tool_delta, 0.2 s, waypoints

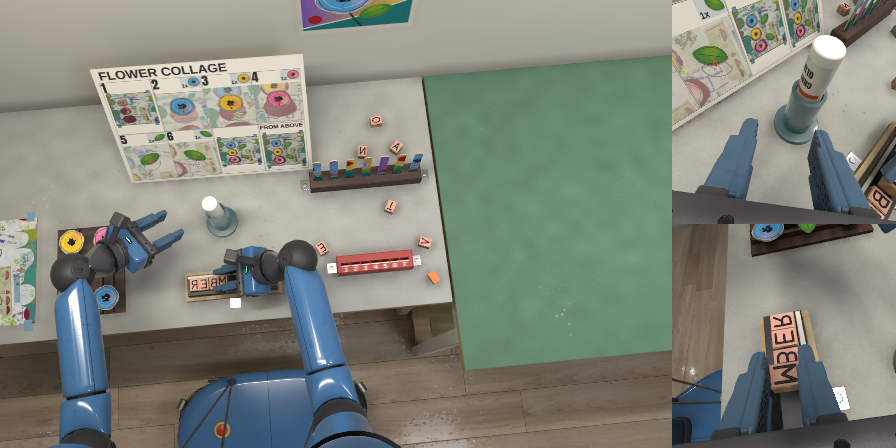R -240 1311 205, -76 65 -8, -10 0 100, 25. L -344 1250 308, 58 60 55, 68 0 -73, 44. Base. Camera 1383, 0 97 24, 100 0 0

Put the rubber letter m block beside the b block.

R494501506499500500489 L500500500 B500500500
